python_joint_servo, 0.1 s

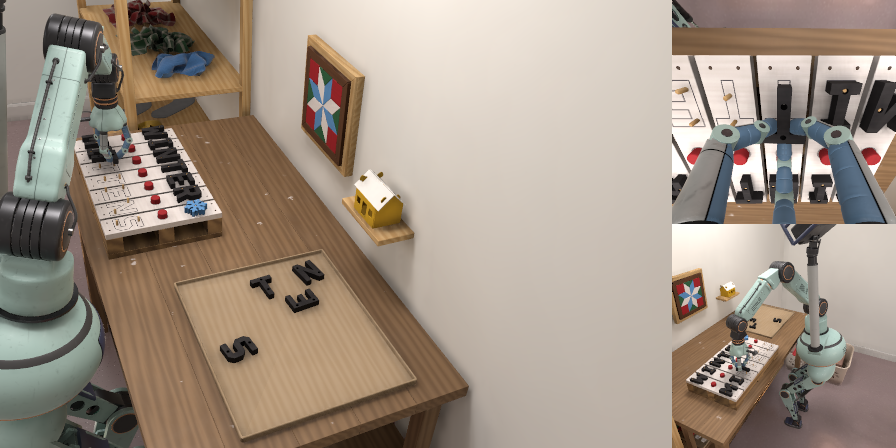R joints -67 38 86 -10 53 13, 204 521 113, -1 0 -100, 51 86 0, 17, tips 0 -16 146, 12 7 146, -16 10 146. Torso joints 246. Base. Camera -56 -1130 1077, 42 70 -58, 89 -45 9
arm.servo_j([-1.167, 0.657, 1.506, -0.179, 0.925, 0.235])
arm.gripper.move(0.017)
arm.move_thumb(0.000, -0.016, 0.146)
arm.move_index(0.012, 0.007, 0.146)
arm.move_middle(-0.016, 0.010, 0.146)
torso.move(0.246)
base.move(0.000, 0.000, 0.000)

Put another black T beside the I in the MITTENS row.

arm.servo_j([-1.172, 0.666, 1.507, -0.191, 0.916, 0.213])
arm.gripper.move(0.001)
arm.move_thumb(0.001, -0.012, 0.144)
arm.move_index(0.006, 0.006, 0.143)
arm.move_middle(-0.007, 0.004, 0.141)
